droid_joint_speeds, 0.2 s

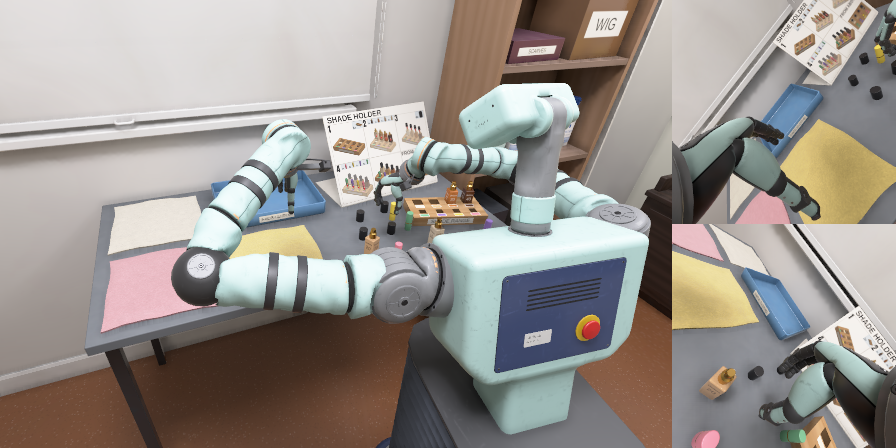R joints 103 29 -61 106 92 -108 103, 499 89 148, -1 -1 -100, 89 45 -1, 48, tips 12 9 105, 18 69 105, 3 70 105. L joints 7 95 41 125 119 -101 71, 450 365 231, 0 0 -100, -100 0 0, 81, tips 13 10 103, 18 -89 104, 3 -89 105. Torso joints 119. Base. Camera -341 476 707, 79 -23 -56, -25 -97 4

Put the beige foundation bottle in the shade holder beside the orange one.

[-0.06, -0.44, -0.02, -0.15, -0.26, 0.11, -0.22, 0.40, 0.000, 0.000, 0.000, 0.000, 0.000, 0.000, 0.000, 0.000, 0.000, 0.00, 0.01, 0.01, 0.00, 0.01, -0.01, 0.00, 0.00, 0.000, 0.000, 0.000, 0.000, 0.000, 0.000, 0.000, 0.000, 0.000, -0.003, 0.000, 0.000, 0.00]
